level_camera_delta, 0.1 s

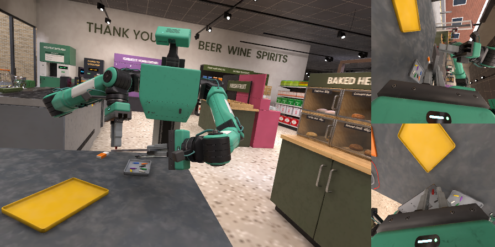R -198 209 657, 13 94 -32, -56 34 76, 20. L -80 211 632, -87 25 43, -12 -94 31, 6. Camera 343, 2 18 98, 99 -11 0

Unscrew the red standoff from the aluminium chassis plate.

R500500500508555481500 L500499500500500500494
